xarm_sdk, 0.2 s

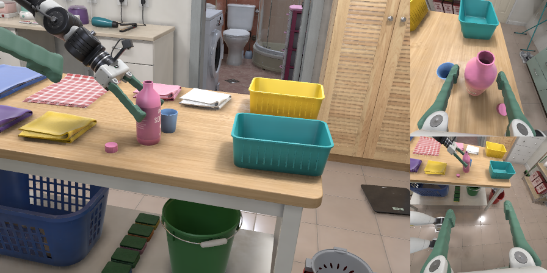R 404 -20 1160, 17 75 -64, 95 4 30, 124. L 374 549 919, 78 -8 -61, -10 -99 0, 97. Camera 733 -414 1302, -18 89 -41, 97 22 5
right.set_servo_cartesian([403.8, -19.5, 1160.0, 155.1, -45.1, 110.9])
right.set_gripper_position(850)
left.set_servo_cartesian([373.9, 548.8, 918.5, 179.7, -52.1, -5.7])
left.set_gripper_position(668)

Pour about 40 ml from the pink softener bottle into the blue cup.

right.set_servo_cartesian([403.4, -19.8, 1160.5, 155.0, -45.1, 110.9])
left.set_servo_cartesian([375.9, 548.1, 916.9, 179.8, -52.1, -5.7])
